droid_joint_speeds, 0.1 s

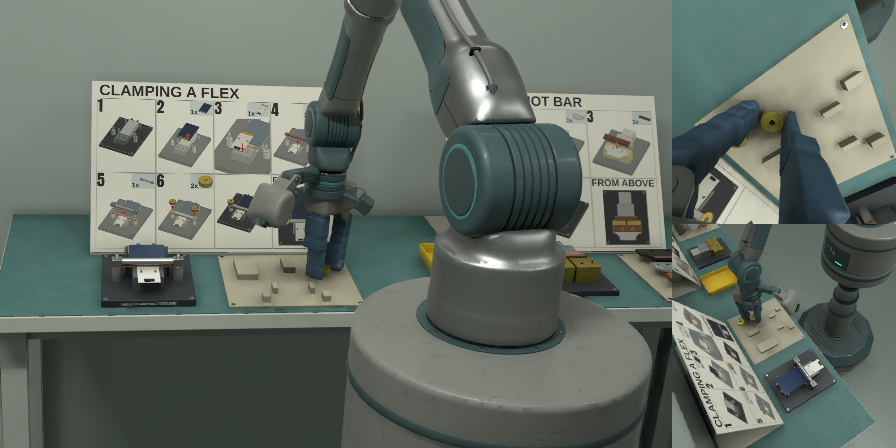R joints -6 54 96 5 32 -35, 596 66 17, -3 4 -100, -59 80 5, 32. Torso joints 286. Camera -1053 498 727, 90 -25 -34, -24 -97 7

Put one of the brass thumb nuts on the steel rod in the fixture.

[0.00, 0.00, 0.00, 0.00, 0.00, 0.00, 0.84, 0.000]
